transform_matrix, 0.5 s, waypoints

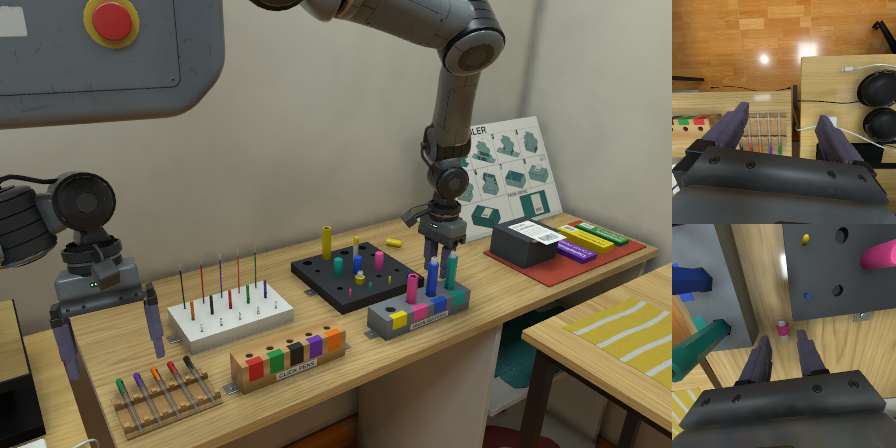R 224 -680 50, 0 0 -100, 98 21 0, 37. L -11 -13 170, -24 -6 -97, 4 100 -7, 94. Base. Camera -661 -22 624, 83 -38 -40, -41 -91 2
right matrix: -0.206 0.979 -0.002 0.224 0.979 0.206 0.002 -0.680 0.002 -0.001 -1.000 0.050; gripper: 0.037
left matrix: -0.971 0.041 -0.236 -0.011 0.056 0.997 -0.058 -0.013 0.232 -0.069 -0.970 0.170; gripper: 0.094
base: 0.000 0.000 0.000

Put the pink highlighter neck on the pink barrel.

right matrix: -0.209 0.978 0.004 0.223 0.978 0.209 -0.001 -0.680 -0.001 0.004 -1.000 0.014
left matrix: -0.971 0.041 -0.236 -0.011 0.056 0.997 -0.058 -0.013 0.232 -0.070 -0.970 0.170
